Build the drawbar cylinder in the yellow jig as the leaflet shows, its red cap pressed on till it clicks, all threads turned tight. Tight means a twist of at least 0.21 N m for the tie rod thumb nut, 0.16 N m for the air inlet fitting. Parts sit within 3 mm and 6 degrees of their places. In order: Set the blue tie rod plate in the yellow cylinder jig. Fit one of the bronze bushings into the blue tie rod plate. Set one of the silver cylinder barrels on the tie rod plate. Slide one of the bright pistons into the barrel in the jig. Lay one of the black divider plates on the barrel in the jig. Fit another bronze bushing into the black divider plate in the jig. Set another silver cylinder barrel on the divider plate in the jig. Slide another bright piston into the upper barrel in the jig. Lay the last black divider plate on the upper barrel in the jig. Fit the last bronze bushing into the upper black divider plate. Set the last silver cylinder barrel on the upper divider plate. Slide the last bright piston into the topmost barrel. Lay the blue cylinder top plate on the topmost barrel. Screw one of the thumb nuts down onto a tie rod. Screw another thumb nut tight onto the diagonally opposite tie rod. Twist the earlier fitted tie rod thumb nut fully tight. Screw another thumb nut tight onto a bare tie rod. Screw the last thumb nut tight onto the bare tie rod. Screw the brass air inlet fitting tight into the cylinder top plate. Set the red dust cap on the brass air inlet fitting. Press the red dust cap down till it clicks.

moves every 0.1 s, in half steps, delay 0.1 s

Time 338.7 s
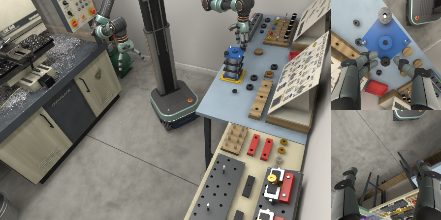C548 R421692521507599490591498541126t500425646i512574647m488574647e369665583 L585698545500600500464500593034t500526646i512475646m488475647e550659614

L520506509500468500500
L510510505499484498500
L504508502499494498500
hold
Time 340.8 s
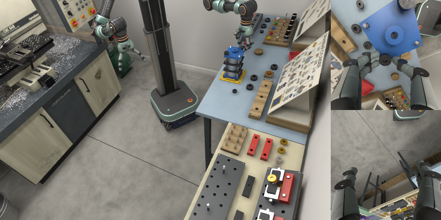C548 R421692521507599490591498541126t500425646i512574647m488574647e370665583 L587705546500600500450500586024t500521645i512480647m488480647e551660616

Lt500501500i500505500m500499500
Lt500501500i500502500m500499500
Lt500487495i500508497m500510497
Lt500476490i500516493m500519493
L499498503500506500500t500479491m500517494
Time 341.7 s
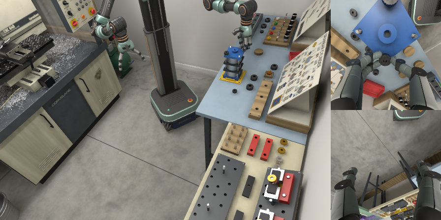C548 R421692521507599490591498541126t500425646i512574647m488574647e370665583 L587705546500600499493501600017t500518645i512484646m488483646e551660616

L502496503500584500500t500470484i500524489m500524489
L501496502502578499500t500469483m500525489
L499496503500548500500
L499496503500518500500t500470483
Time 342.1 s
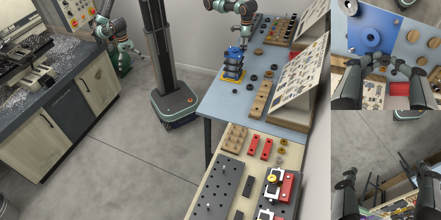C548 R421692521507599490591498541126t500425646i512574647m488574647e369665583 L587705546500600500536500593017t500517645i512484646m488483646e551660616

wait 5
L499494503
hold
hold
L499494503500526500500
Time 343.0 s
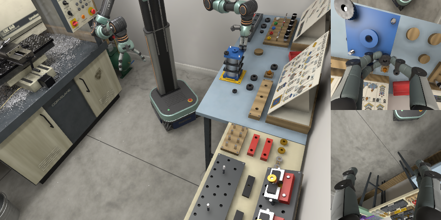C548 R421692521507599491591498541126t500425646i512574647m488574647e369665583 L587705546500600500536500593017t500517645i512484646m488483646e551660616

L499494503500552500500
L499494503500562500500
L499494503500558500500
L499494503500538500500
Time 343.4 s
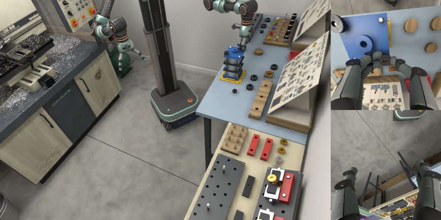C548 R421692521507599490591498541126t500425646i512574647m488574647e369665583 L588705546500600500571500570017t500517645i512484646m488483646e551660616

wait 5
L498494504
hold
hold
L498492504500538500500
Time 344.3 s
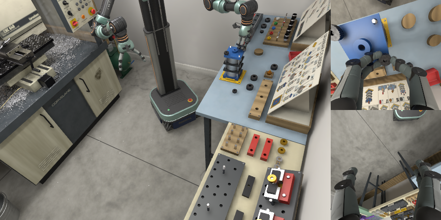C548 R421692521507599491591498541126t500425646i512574647m488574647e369665583 L588705546500600500573500569016t500517645i512484646m488483646e551660616

L498494504500568500500
L498494504500554500500
L498492504500522500500
hold
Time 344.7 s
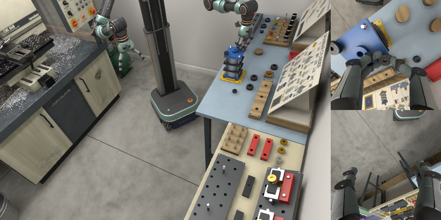C548 R421692521507599491591498541126t500425646i512574647m488574647e369665583 L588705546500600500591500542016t500517645i512484646m488484646e551660616

hold
L498494504t500477489i500519492m500519492
Lt500492497i500507498m500507498
Lt500501500i500499500m500499500
Lt500502500i500498500m500498500
L499494505t500502500i500497500m500497500
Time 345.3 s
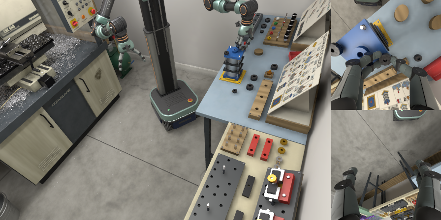C548 R421692521507599490591498541126t500425646i512574647m488574647e369664583 L587704546500600500591500541021t500520645i512482647m488482647e552660616

L500494504t500503500i500496500m500496500
L499488503t500505500i500494500m500494500
L499480503
L499474503
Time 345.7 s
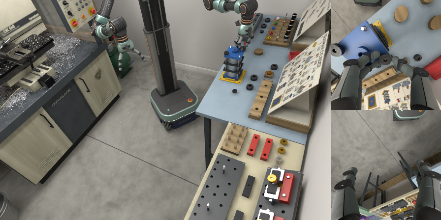C548 R421692521507599490591498541126t500425646i512574647m488574647e370665583 L587702546500600500591500541032t500525645i512476647m488476647e552659616

L502472503
L502482503
L499492503
L499498503
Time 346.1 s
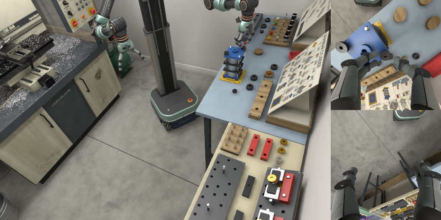C548 R421692521507599490591498541126t500425646i512574647m488574647e370665583 L587698546500600500591500541034t500526645i512475647m488475647e552659615

hold
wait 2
L501500502
L501502502
hold
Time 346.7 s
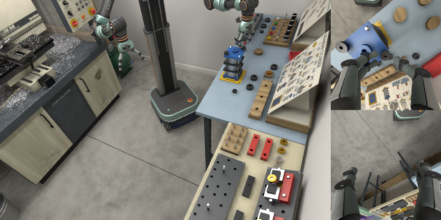C548 R421692521507599490591498541126t500425646i512574647m488574647e370665583 L587699546500600500591500541034t500526645i512475647m488475647e552659615

hold
L500498504
hold
B502502500
B507508501
B511513501
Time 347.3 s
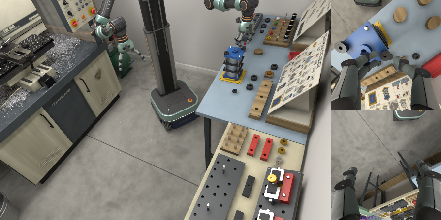C548 R421692521507599490591497541126t500425646i512574647m488574647e371665582 L588698546500600500591500541034t500526645i512475647m488475647e554659615

B510512501
hold
hold
hold
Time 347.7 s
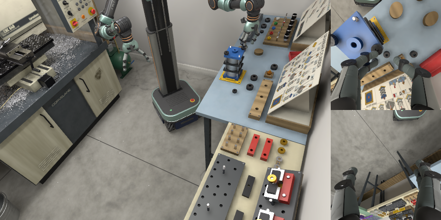C548 R429692519506599491591498541126t500425646i512574647m488574647e375665581 L595700544499600500591501541034t500526645i512475647m488475647e558659614

hold
hold
hold
hold
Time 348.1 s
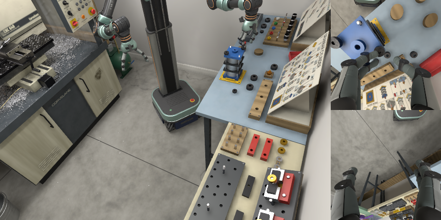C548 R425692520507599490591497541126t500425646i512574647m488574647e375665581 L592698545500600500591500541034t500526645i512475647m488475647e557659614

hold
hold
hold
L497478507t500502500i500498500m500498500
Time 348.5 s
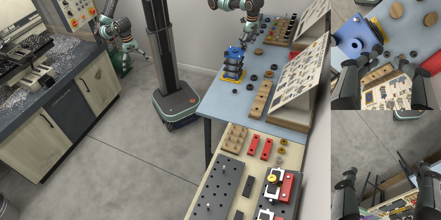C548 R427692519507599490591498541126t500425646i512574647m488574647e375665581 L593699545500600500591500541034t500526645i512475647m488475647e558659614

L504464511
L516464527493498497500
L527478549490496495500
L537500573493494497500
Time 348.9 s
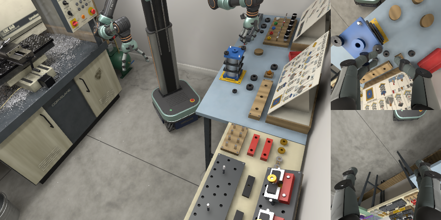C548 R426692519507599491591498541126t500425646i512574647m488574647e375665581 L596693550502600496590499543037t500528645i512473647m488473647e560662619

L545518590497494499500
L548530595502492503500
L549532594506492506500
L552532595508492505500
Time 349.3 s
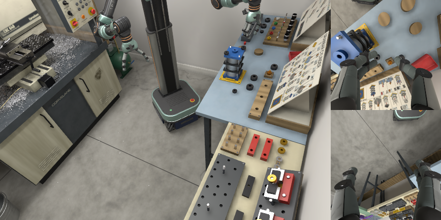C548 R426691520507599490591498541126t500425646i512574647m488574647e375665581 L604697566502600496588500547037t500528645i512473647m488473647e570666637

L552532595507494503500
L549530594503494501500
L550530598500492500500
L548528595500492500500
